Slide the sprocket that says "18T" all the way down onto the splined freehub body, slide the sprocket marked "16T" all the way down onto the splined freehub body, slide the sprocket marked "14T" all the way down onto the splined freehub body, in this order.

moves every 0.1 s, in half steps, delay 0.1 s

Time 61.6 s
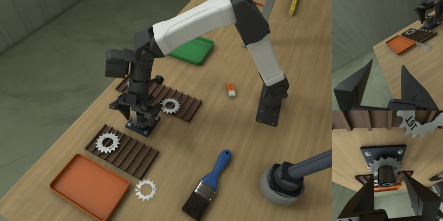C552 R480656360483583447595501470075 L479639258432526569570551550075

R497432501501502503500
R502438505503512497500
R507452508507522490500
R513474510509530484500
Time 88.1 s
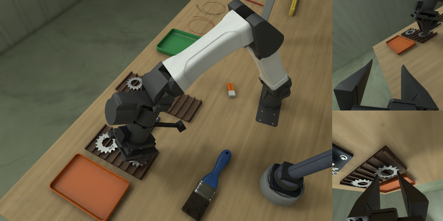C552 R481658331460586468556495418047 L479639258432526569570551550075

R498508504499496502500
R499514502
R500512500
R499510502500500500524
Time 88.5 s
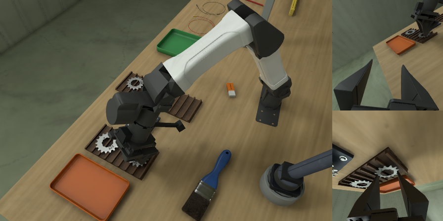C552 R481660331460585467558496419047 L479639258432526569570551550075

hold
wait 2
R502504501
R499488502
R497472503499500502500
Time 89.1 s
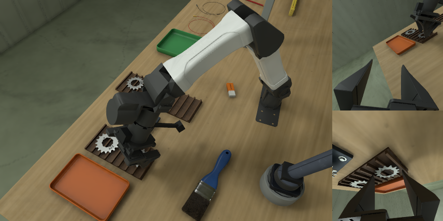C552 R481660331459585467558496419071 L479639258432526569570551550075

R498472499
hold
hold
hold
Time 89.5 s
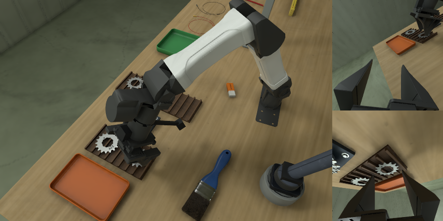C552 R481657331460585467558496419071 L479639258432526569570551550075

R497486497500504500500
R500486496502512496500
R497484497501524494500
R501490498502532490500
R503496499503536488500
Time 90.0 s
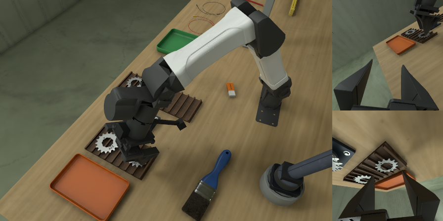C552 R480654331459586470551495414071 L479639258432526569570551550075

R502500501503538488500
R502500501501538492500
R500496500502538495500
R500496500502538495500
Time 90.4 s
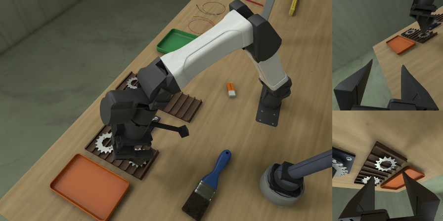C552 R481653331458589482528493404071 L479639258432526569570551550075

R498498499502538496500
R502500501502540496500
R502500501503540499500
R500502500502538501500
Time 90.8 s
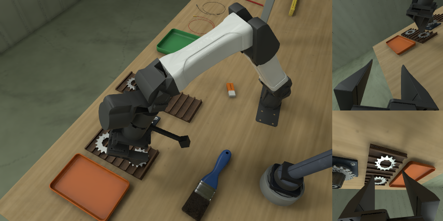C552 R481653331458590493502494400071 L479639258432526569570551550075

R500504500502538501500
R500506500503538503500
R499506502503538503500
R501510503502538505500
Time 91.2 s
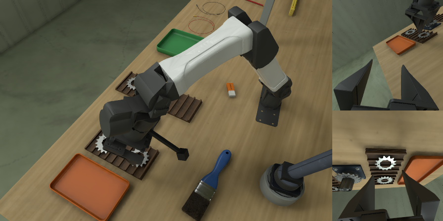C552 R481653331456590506476494403071 L479639258432526569570551550075

R503516503502536505500
R504516502503528503500
R502516501504516502500
R502512501502508501500
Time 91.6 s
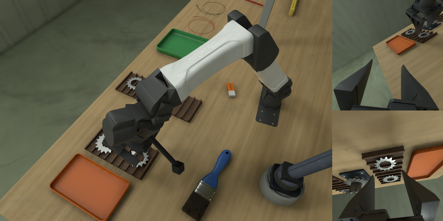C552 R481654331455588516454493411071 L479639258432526569570551550075

R499510502
hold
hold
hold
